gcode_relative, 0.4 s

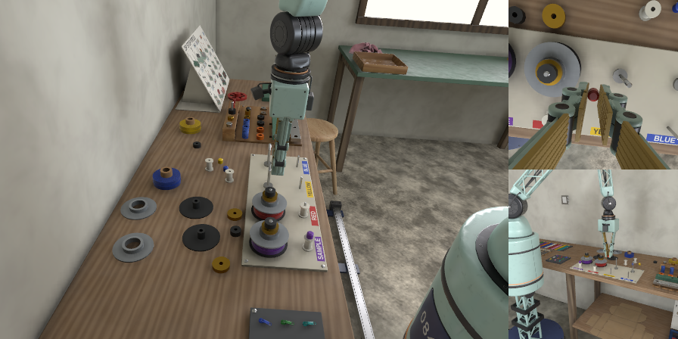R 368 -473 119, 1 -1 -100, 0 -100 1, 15. Base. Camera 435 312 610, 0 -84 -55, -100 -4 6

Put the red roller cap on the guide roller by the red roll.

G91 G1 X-59.2 Y51.9 Z-17.9 A0.0 B0.0 C0.0 S8.9
